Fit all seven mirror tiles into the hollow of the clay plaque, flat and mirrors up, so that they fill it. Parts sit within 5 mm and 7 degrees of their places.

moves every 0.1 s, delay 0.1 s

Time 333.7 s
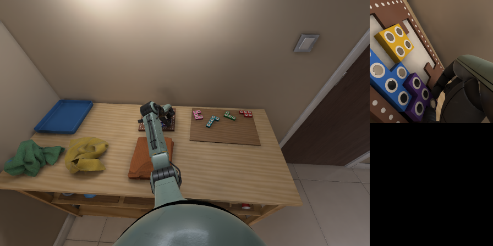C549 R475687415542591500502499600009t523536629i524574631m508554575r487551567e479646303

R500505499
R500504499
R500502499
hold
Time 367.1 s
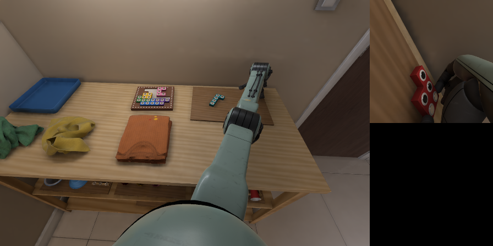C549 R609645432552586495509500600030t521522631i522590632m508552589r487548579e541596328

Rt501510498
Rt501510497i501491497m500500496r500500496
R500498500m500500496r500500497
R500494500m500500496r500500497
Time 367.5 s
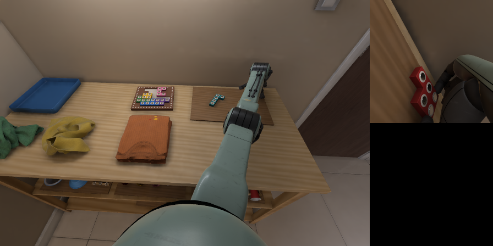C549 R609645432552586495509500600027t521524632i522588632m508552585r487548575e541596328

R500490500m500500496r500501497
R499487499m500500496r500501497
R496483500
R489481500m500501497r500501497
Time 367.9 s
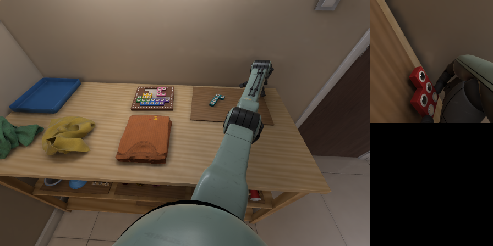C549 R609641432552586495509500600027t521524631i522588632m508552579r487549571e541596328

R480481501
R467484501
R456487501499499500500m500501499r499502499
R445492501
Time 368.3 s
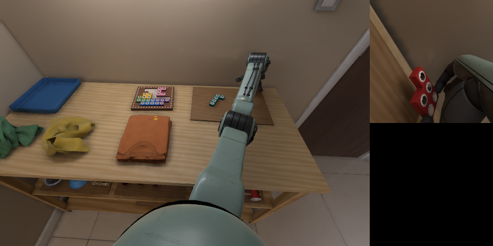C549 R600633432552586496509500600028t521524631i522588632m508553576r487550568e537601328

R438495502
R433498502500499500500
R432500502
R432501501
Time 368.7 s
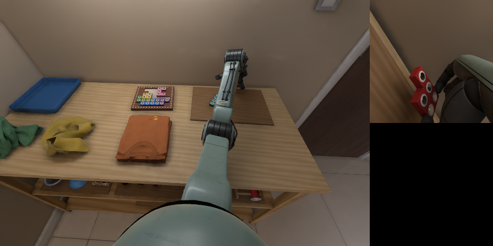C549 R573631433552585497506499600028t521524631i522588632m508554576r486552568e523612328

R432500502499500500500
R432500502499499500500
R432500502
R432500501499499501500
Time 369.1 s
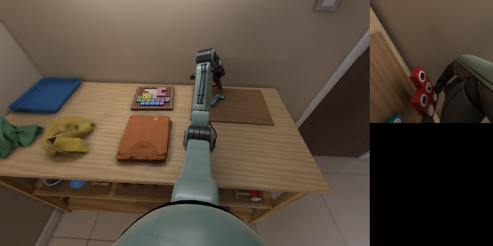C549 R544631435552585498505499600028t521524631i522588632m508554576r486552568e507617329

R432500502
R433501502
R432502502499499500500
R432505501
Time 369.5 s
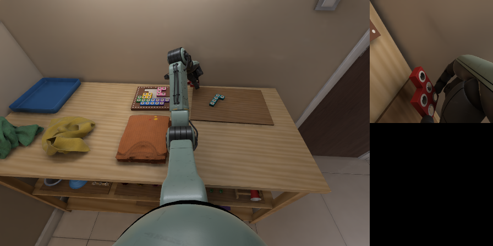C549 R510631436551586498504500600028t521524631i522588632m508554576r486552568e487616330

R433507501500499500500
R434508502501498501500
R436509502
R442510501500499500500
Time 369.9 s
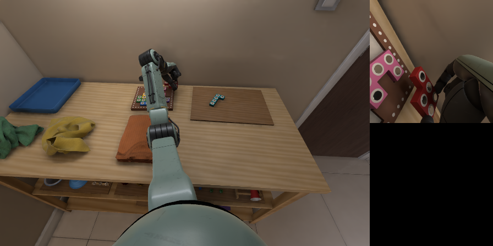C549 R480635437551586499502500600028t521524631i522588632m508554576r486552568e472612329

R449509501
R461507501
R474505500500499501500
R485503500
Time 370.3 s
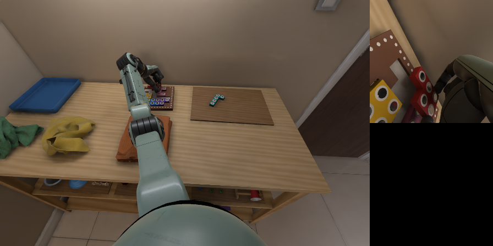C549 R460638438552586499502500600028t521524631i522588632m508554576r486552568e463604329

R494502501
R498500501
Rt502510497
hold
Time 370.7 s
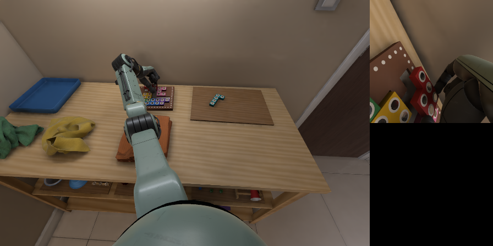C549 R457639438551586499501500600028t521524631i522588632m508554576r486552568e462603329

hold
hold
hold
hold
R501500499
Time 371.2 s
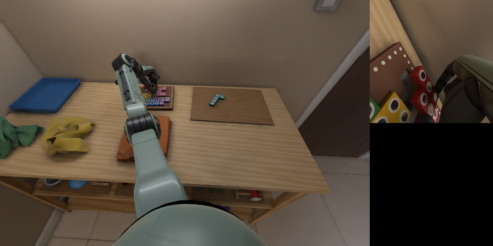C549 R457639438551586499501500600028t522524631i522589632m508554576r486552568e462603329

hold
hold
hold
R500500500
R499502499
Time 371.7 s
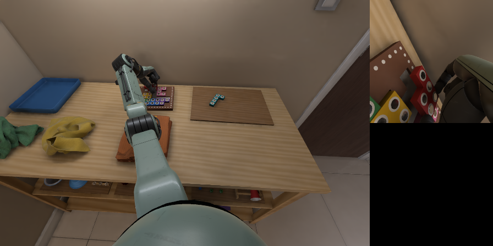C549 R457639438551586499501500600028t522524631i522589632m508554576r486552568e462604329

R498504499
R498506499
R499506499
R501504500
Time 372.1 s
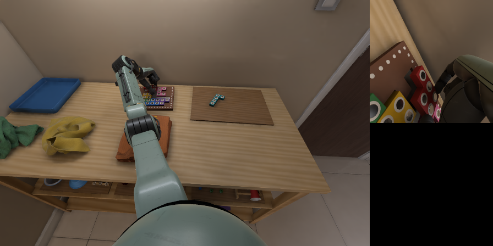C549 R456641437551586499501500600028t522524631i522589632m508554576r486552568e462605329

R501502500
R501502499
R500504499
R500505500
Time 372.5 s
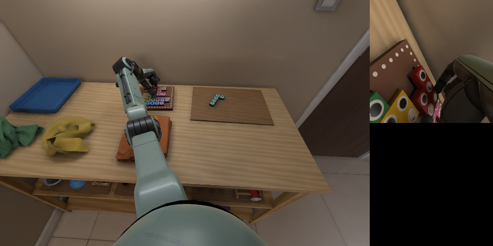C549 R457643437551586499501500600028t522524631i522589632m508554576r486552568e462606328

hold
Rt499509498
hold
hold
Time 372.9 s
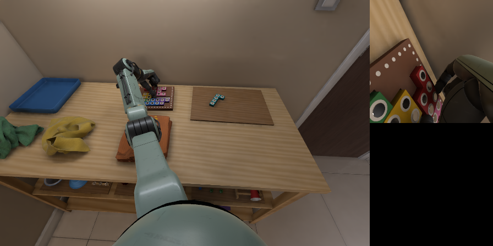C549 R457643437551586499501500600028t521524631i522589632m508554576r486552568e462606328

Rt500506498i501494498
Rt500502500i500498500
Rt501500501i500500501
Rt500500502i500501502
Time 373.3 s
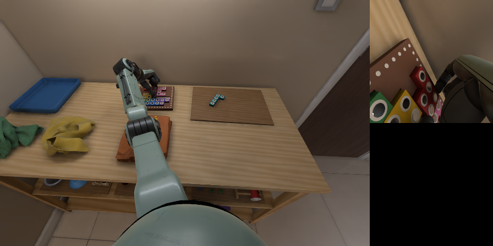C549 R457643437551586499501500600029t521523631i522589632m508554576r486552568e462606328

Rt499500502
Ri500500501
hold
Rt499500502i499501503
Rt499500502i499501504
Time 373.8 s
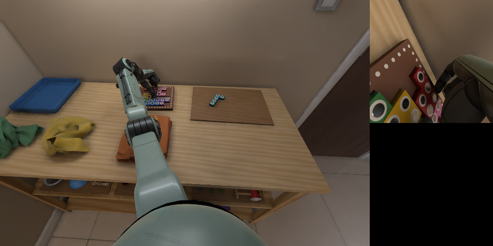C549 R457643437551586499501500600031t520522634i521590634m508554576r486552568e462606329

R500500500500500500500t499500502i499502504
R499500500t499500502i499502504
R499499500t501500501
R499499500
